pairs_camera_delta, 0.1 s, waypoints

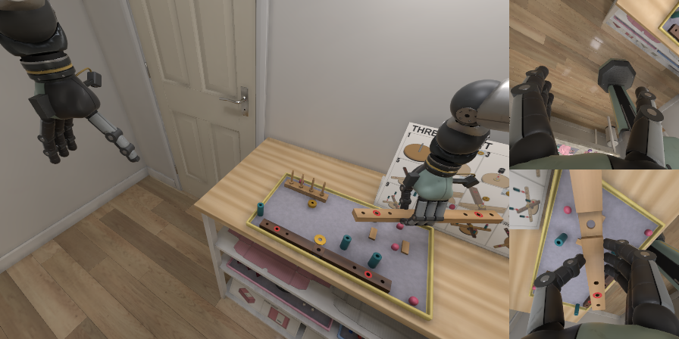R 402 112 588, -1 78 63, 0 63 -78, 24, tips 0 -21 144, 23 20 147, 0 20 146, -23 20 146. L -316 -34 451, 0 77 64, 99 7 -9, 126, tips 0 76 145, 23 -74 147, 0 -74 147, -23 -74 147. Base. Camera 616, 0 -77 -64

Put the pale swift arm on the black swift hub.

R: position x=-2 y=-1 z=+0 rotation rx=+0.0 ry=+0.1 rz=-0.1 grip=-15 thumb thumb_x=+0 thumb_y=+23 thumb_z=-10 index index_x=+0 index_y=-13 index_z=-4 middle middle_x=+0 middle_y=-13 middle_z=-4 ring ring_x=+0 ring_y=-12 ring_z=-4 | L: position x=-4 y=+1 z=+1 rotation rx=+0.1 ry=+0.0 rz=+0.0 | base forward=-9 left=-27 turn_left=-4.1
